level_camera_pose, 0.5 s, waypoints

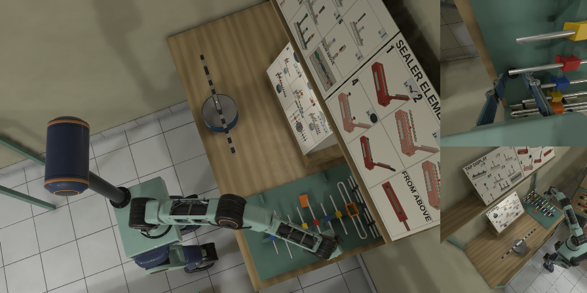R 263 1740 155, 27 95 13, -43 0 90, 42. Base. Camera 1782, -11 94 31, 99 11 0
R566935289527595513457500590042 B500500500

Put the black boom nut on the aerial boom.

R566936289527595513457500590002
